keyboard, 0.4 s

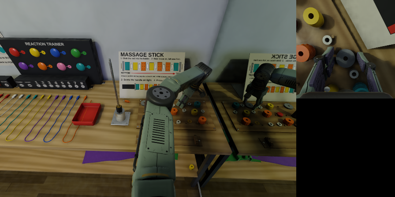R 214 603 644, -24 97 11, 53 4 85, 54. Base. Head 11 42. Camera 624, 0 67 75, 100 0 0

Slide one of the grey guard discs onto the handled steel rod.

> d1 f1 x16
